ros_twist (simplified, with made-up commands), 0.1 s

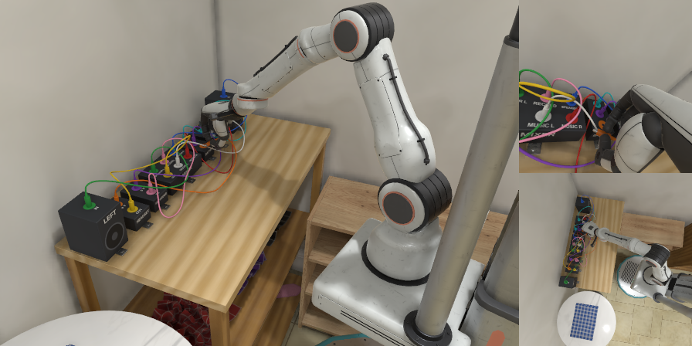R 756 -117 925, 21 2 -98, 94 -28 19, 0, tips 24 54 154, 26 79 156, 9 64 89, -14 61 79, -31 60 72. Base. Camera -112 773 1620, 50 -67 -55, -80 -60 1

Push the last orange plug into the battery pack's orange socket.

twist: {linear: {x: 0.048, y: -0.023, z: 0.026}, angular: {x: -0.34, y: -0.29, z: 1.10}}
gripper: {position: 0.000}
thumb: {thumb_x: 0.000, thumb_y: 0.000, thumb_z: 0.000}
index: {index_x: 0.000, index_y: 0.000, index_z: 0.000}
middle: {middle_x: 0.000, middle_y: 0.000, middle_z: 0.000}
ring: {ring_x: 0.000, ring_y: 0.000, ring_z: 0.000}
little: {little_x: 0.000, little_y: 0.000, little_z: 0.000}
cmd_vel: {linear: {x: 0.000, y: 0.000}, angular: {z: 0.00}}
